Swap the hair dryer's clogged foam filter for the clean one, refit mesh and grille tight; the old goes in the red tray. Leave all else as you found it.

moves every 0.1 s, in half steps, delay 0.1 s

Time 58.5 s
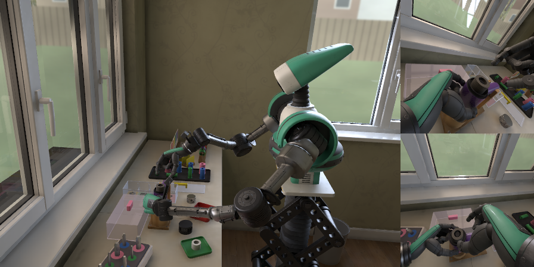C519 R465650546472584454415501553035t515512624i515581625m506544574r490540566l479539559e553639616 L461674539527546584595500469035t515487624i515420625m506456563r490458557l478458551e541629454

R501498502
hold
R501498502
R501498502
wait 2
R500506497t500504500i500496500
R498516494t500506500i500494500r500500499
R496526488500500503500t500502500i500498500r500501500
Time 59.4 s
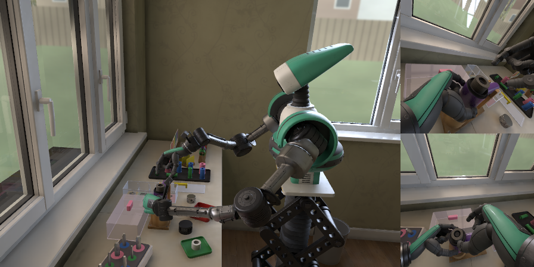C519 R465651546472584454415501553033t515514624i515579625m506544574r490540566l479539559e553639616 L461674539527546584595500469035t515487624i515420625m506455563r490458557l478458551e541629454

R494532485t500504500i500496500
R493534483t500499500i500501500
R490534482t500502500i500498500
R491526487t500506500i500493500
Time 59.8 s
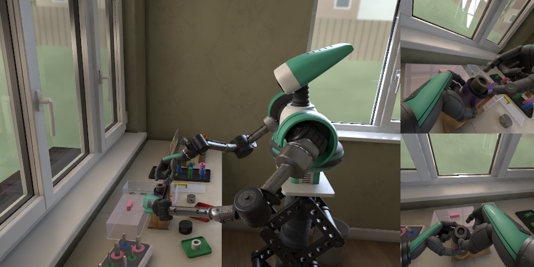C519 R463658542471584454415500553028t515517624i515576625m506544574r490541566l479539559e554641613 L461674539527546584595500469035t515487624i515420625m506455563r490458557l478458551e541629454

R495518489t500512500i500489500
Rt500506499i500495499r500500499
R500502500t500501500i499500500r500499500
Rt500505499i500493499
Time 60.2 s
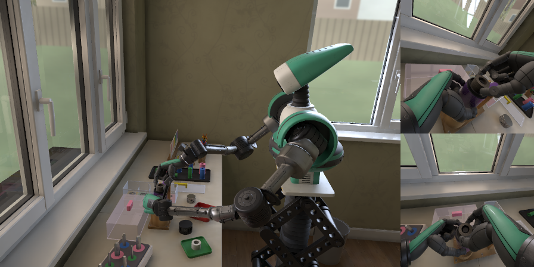C519 R463661541471584454415500553019t515523624i515570625m506544574r490540566l479539559e554641612 L461674539527546584595500469035t515487624i515420625m506455563r490458557l478458551e541629454

Rt501513497i502485497m500500497r500500497l500500498
Rt502521494i503478494r500500497
Rt502521494m500500497r500500497l501500497
Rt502521494i503479493m500500497r500500497
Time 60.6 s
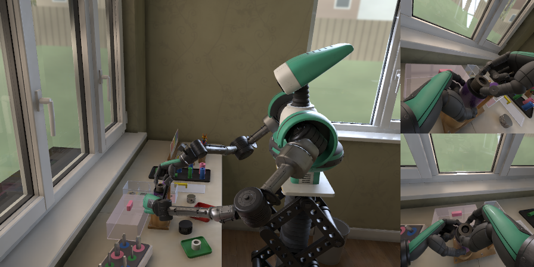C519 R462661541471584454415500553016t515525624i515568625m506544569r490540562l479540556e554641612 L461674539527546584595500469035t515487624i515420625m506455563r490458557l478458551e541629454

Rm500500497l501501498
Rm500500497r500500497l500500498
R500490500m500500497r500500497l500500498
R500478500
R502460499m500500497r500501497l500501498
R506446501 Lt500489499r500499499
